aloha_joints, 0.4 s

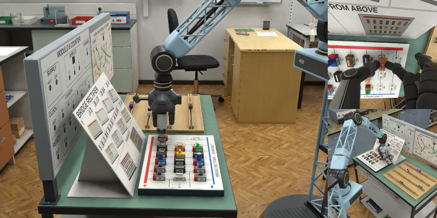R joints -26 57 -25 85 26 45 98, 814 114 66, 0 -5 -100, -28 -96 5, 10, tips 0 -18 174, 30 95 176, 0 16 177, -30 108 170. Torso joints 620. Camera 1096 1321 630, -22 -91 -35, -97 23 -1
[-0.448, 0.989, -0.439, 1.482, 0.451, 0.781, 1.713, 0.07, 0.000, -0.018, 0.174, 0.030, 0.095, 0.176, 0.000, 0.016, 0.177, -0.030, 0.108, 0.170, 0.620]

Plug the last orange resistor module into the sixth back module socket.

[-0.430, 1.006, -0.417, 1.483, 0.469, 0.749, 1.694, 0.00, 0.000, 0.016, 0.154, 0.030, 0.095, 0.176, 0.000, -0.034, 0.142, -0.030, 0.109, 0.170, 0.620]
